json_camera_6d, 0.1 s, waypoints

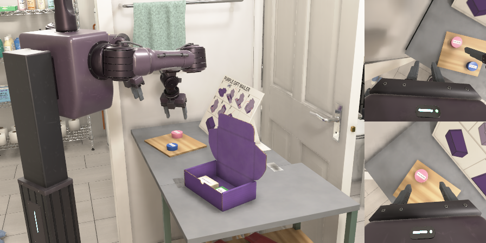R -26 -27 1924, 15 74 65, 95 6 -29, 74. L -210 -118 1981, 23 81 54, 67 28 -69, 32. Base. Camera 716, -4 -95 -32
{"right": {"position": [-0.026, -0.027, 1.924], "rotation": [0.257, -0.667, 0.699, 0.955, 0.064, -0.290], "gripper": 0.074}, "left": {"position": [-0.210, -0.118, 1.981], "rotation": [0.709, -0.520, 0.476, 0.667, 0.275, -0.693], "gripper": 0.032}, "base": [0.000, 0.000, 0.000]}

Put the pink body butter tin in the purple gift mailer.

{"right": {"position": [-0.027, -0.002, 1.980], "rotation": [0.253, -0.671, 0.697, 0.956, 0.061, -0.289], "gripper": 0.074}, "left": {"position": [-0.209, -0.119, 1.981], "rotation": [0.709, -0.520, 0.476, 0.667, 0.276, -0.693], "gripper": 0.032}, "base": [0.000, 0.000, 0.000]}
